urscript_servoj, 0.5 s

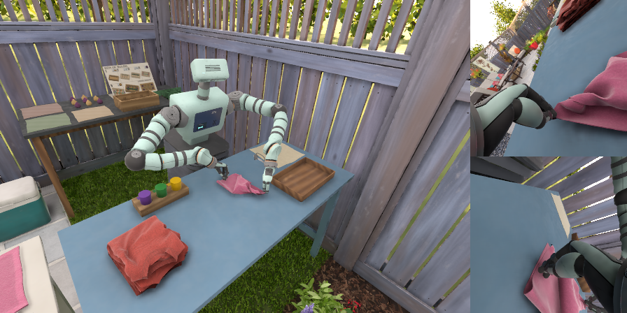R joints 61 69 -64 136 65 -47 4, 410 -91 16, 35 7 -94, 1 100 8, 0, tips 14 46 103, 19 40 105, 6 41 105. L joints 103 39 -94 79 95 -38 29, 631 -14 43, 2 -2 -100, -65 76 -3, 0, tips 10 -44 100, 15 -41 103, 3 -45 105. Torso joints 142. Base. Camera 1177 -715 775, -63 57 -53, 65 76 4
servoj([1.0594, 1.2043, -1.1153, 2.3721, 1.1329, -0.8221, 0.0693]) # right
rq_move(255) # right
set_thumb([0.014, 0.046, 0.103]) # right
set_index([0.019, 0.040, 0.105]) # right
set_middle([0.006, 0.041, 0.105]) # right
servoj([1.7971, 0.6739, -1.6342, 1.3715, 1.6541, -0.6697, 0.5022]) # left
rq_move(255) # left
set_thumb([0.010, -0.044, 0.100]) # left
set_index([0.015, -0.041, 0.103]) # left
set_middle([0.003, -0.045, 0.105]) # left
set_torso([0.142])
set_base([0.000, 0.000, 0.0000])

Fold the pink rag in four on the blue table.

set_thumb([0.016, 0.065, 0.093]) # right
set_index([0.016, 0.023, 0.096]) # right
set_middle([0.004, 0.033, 0.100]) # right
servoj([1.7905, 0.6551, -1.6578, 1.3427, 1.5873, -0.6568, 0.6011]) # left
set_thumb([0.015, -0.056, 0.094]) # left
set_index([0.016, -0.031, 0.099]) # left
set_middle([0.004, -0.037, 0.101]) # left
set_base([0.000, 0.000, 0.0003])
